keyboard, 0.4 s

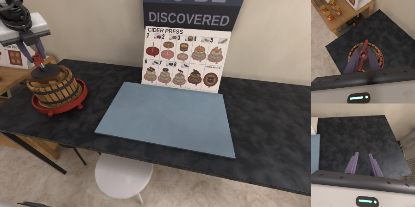R 543 295 201, 33 74 58, 87 0 -50, 34. L -460 252 496, -43 82 38, 66 0 75, 31. Base. Head 12 46. Camera 494, 0 72 70, 100 0 0

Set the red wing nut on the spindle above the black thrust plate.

L> f8 x31
